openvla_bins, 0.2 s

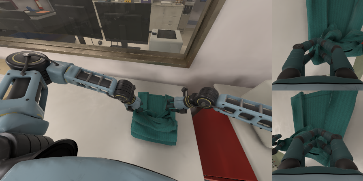R 201 99 557, -37 32 87, 90 36 25, 0, tips 19 -3 131, 19 5 132, -19 7 130, -19 -10 130. L 3 107 549, 24 49 84, 96 1 -28, 0, tips 19 3 131, 19 -5 132, -19 -9 130, -19 7 130. Base. Head 15 50. Camera 661, 0 -64 -77

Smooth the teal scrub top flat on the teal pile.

115 120 138 132 125 117 0 128 128 128 128 128 128 128 128 128 128 128 128 128 128 128 128 128 128 0 128 128 128 128 128 128 128 128 128 128 128 128 128 128 128 128 128
